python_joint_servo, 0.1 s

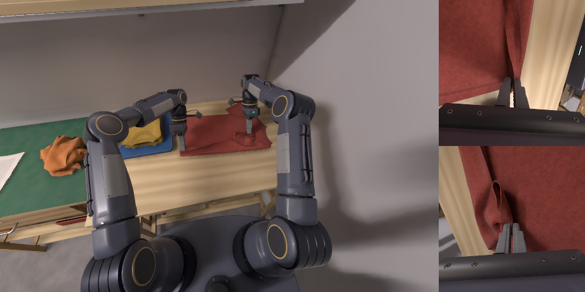R joints 4 64 3 45 -19 100 -82, 552 -235 831, -49 3 -87, 87 -5 -49, 4. L joints 2 70 32 56 -35 102 -59, 500 90 827, -56 3 -83, -83 5 56, 5. Torso joints 448. Base. Head -9 54. Camera 47 -11 1451, 57 -9 -82, -15 -99 0
right.servo_j([0.062, 1.124, 0.044, 0.790, -0.338, 1.745, -1.424])
right.gripper.move(0.004)
left.servo_j([0.035, 1.213, 0.557, 0.977, -0.615, 1.782, -1.035])
left.gripper.move(0.005)
torso.move(0.448)
base.move(0.000, 0.000, 0.000)
head.move(-0.149, 0.950)

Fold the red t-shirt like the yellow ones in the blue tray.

right.servo_j([0.060, 1.090, 0.046, 0.843, -0.342, 1.686, -1.415])
right.gripper.move(0.015)
left.servo_j([0.045, 1.171, 0.561, 1.042, -0.632, 1.711, -1.021])
left.gripper.move(0.012)
head.move(-0.152, 0.948)
